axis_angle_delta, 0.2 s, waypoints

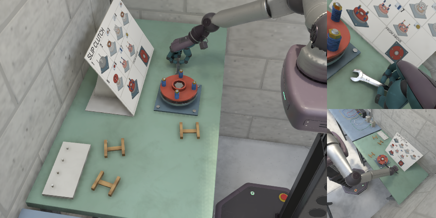R 502 -383 879, 6 1 -100, 99 12 6, 1, tips 17 35 107, 18 57 107, 6 45 63, -10 43 56, -22 42 51. Base. Camera 360 815 1875, 12 -68 -73, -99 -17 0

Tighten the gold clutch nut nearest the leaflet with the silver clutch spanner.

position: 0.0 0.0 -1.2; rotation: 0.91 0.37 -0.16 0.4; gripper: 0.0; thumb: 0.1 0.6 -0.4; index: 0.1 -0.4 -0.1; middle: 0.0 0.0 0.0; ring: 0.0 0.0 0.0; little: 0.0 0.0 0.0
base: 0.0 0.0 0.0
